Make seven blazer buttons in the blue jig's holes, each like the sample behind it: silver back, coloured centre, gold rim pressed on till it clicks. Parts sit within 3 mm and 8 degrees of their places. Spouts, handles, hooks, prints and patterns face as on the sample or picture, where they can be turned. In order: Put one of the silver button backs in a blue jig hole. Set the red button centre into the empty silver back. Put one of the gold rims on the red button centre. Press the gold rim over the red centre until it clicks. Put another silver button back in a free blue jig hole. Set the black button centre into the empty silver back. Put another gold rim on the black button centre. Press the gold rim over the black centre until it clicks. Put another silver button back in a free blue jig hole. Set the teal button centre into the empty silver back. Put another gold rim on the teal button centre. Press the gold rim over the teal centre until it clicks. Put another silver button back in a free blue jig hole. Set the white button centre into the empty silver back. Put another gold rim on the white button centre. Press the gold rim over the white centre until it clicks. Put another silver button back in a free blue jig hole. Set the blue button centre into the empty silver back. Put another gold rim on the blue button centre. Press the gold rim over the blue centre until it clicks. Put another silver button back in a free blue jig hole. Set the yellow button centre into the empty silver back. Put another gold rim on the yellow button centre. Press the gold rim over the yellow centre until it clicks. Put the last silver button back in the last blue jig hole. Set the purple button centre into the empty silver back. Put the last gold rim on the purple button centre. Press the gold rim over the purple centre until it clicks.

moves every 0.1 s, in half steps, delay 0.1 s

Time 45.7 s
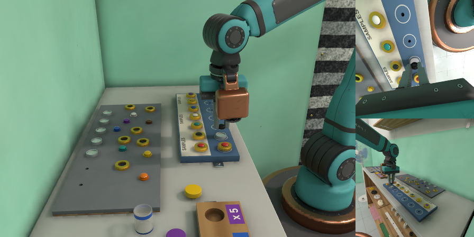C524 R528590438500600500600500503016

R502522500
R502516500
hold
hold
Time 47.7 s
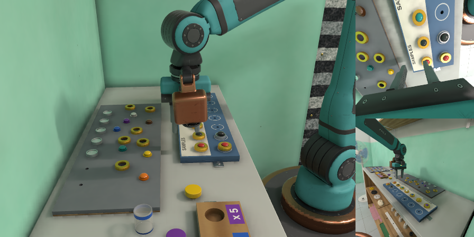C524 R502586424501600500600499503043

R368502427
R374504430
R384508436
R404512447
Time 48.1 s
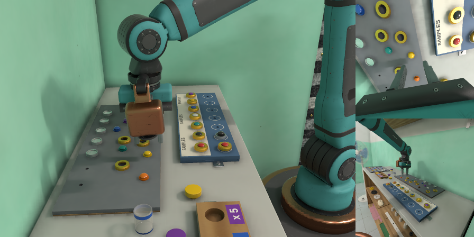C524 R481586412501600500600499503043

R429514462
R455512477
hold
hold
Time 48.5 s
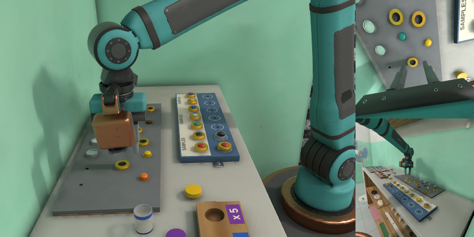C524 R469589406500600500600500503043

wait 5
R502496502
hold
hold
R500514502
R500532502
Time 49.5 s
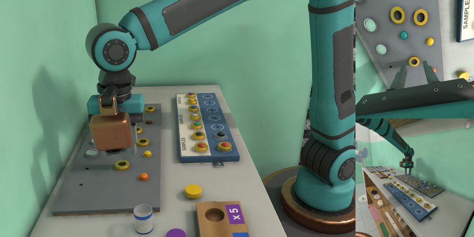C524 R469589406500600500600500503043

R500540504
R500536502
R502526502
R502518502
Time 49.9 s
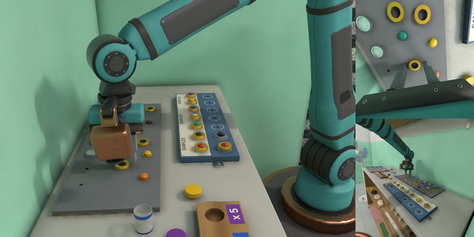C524 R468595406500600500600500503043

R502510502
hold
hold
R502498500500500500460
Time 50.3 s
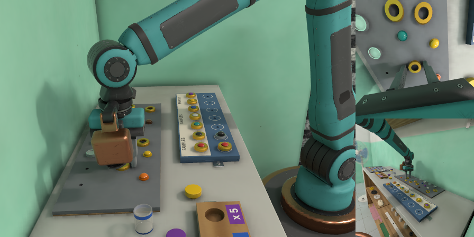C524 R468597406500600500600500503043

R502498500500500500460
R502496500500500500466
hold
hold
R502498502
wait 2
R502474502
